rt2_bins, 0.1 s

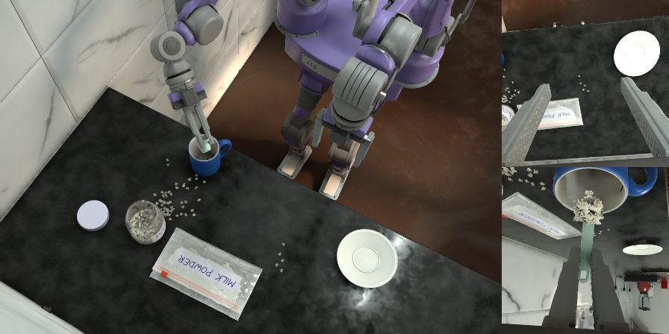R 540 -162 161, 43 64 -64, -83 56 0, 11. L 511 142 356, 0 0 -100, 0 100 0, 80. Camera 1043 224 1346, -38 -20 -90, -49 87 1

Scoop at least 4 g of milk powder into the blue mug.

0 126 124 128 145 116 127 255 128 128 128 128 128 128 0
